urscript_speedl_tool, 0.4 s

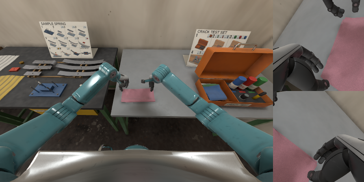R 105 516 400, 0 99 -15, 2 15 99, 30, tips 15 24 124, 21 69 126, 4 69 125. L -91 518 399, -8 99 -13, -49 -15 -86, 30, tips 15 -25 124, 21 -69 125, 4 -69 125. Base. Head 0 54. Camera 1398, 0 81 58, 100 0 0

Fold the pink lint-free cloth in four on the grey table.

speedl(in_tool([0.019, -0.064, 0.036, -0.01, 0.02, 0.12]), a=5) # right
rq_move(176) # right
set_thumb([0.000, 0.000, 0.000]) # right
set_index([0.000, 0.000, 0.000]) # right
set_middle([0.000, 0.000, 0.000]) # right
speedl(in_tool([0.018, 0.030, 0.023, 0.02, -0.11, 0.70]), a=5) # left
rq_move(175) # left
set_thumb([0.000, 0.000, 0.000]) # left
set_index([0.000, 0.000, 0.000]) # left
set_middle([0.000, 0.000, 0.000]) # left
set_base([0.000, 0.000, 0.000])
set_head([0.00, 0.00])
